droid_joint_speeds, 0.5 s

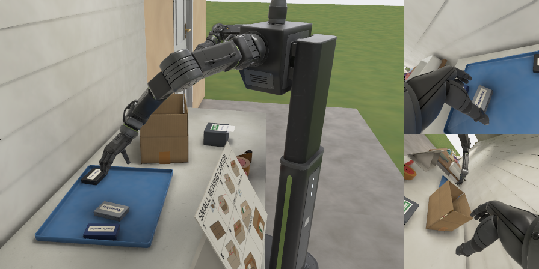R joints 85 55 -89 73 -35 70 87, 557 -232 354, 14 35 -93, -11 94 33, 70, tips 13 -2 104, 17 80 105, 4 81 105, -10 82 102, -23 82 89. L joints 56 93 -95 109 36 -63 118, 341 557 156, 1 -1 -100, -26 -96 1, 81, tips 13 8 104, 18 -86 105, 4 -86 105, -11 -86 102, -24 -85 87. Torso joints 824. Base. Camera -535 1272 746, 54 -75 -40, -81 -59 1

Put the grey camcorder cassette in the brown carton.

[-0.01, 0.00, 0.00, 0.00, 0.00, -0.01, -0.01, 0.13, 0.000, 0.000, 0.000, 0.000, 0.000, 0.000, 0.000, 0.000, 0.000, 0.000, 0.000, 0.000, 0.000, 0.000, 0.000, -0.07, -0.42, -0.21, -0.81, 0.46, 0.09, 0.46, 0.00, 0.000, 0.000, 0.000, 0.000, 0.000, 0.000, 0.000, 0.000, 0.000, 0.000, 0.000, 0.000, 0.000, 0.000, 0.000, 0.005, 0.000, 0.000, 0.000]
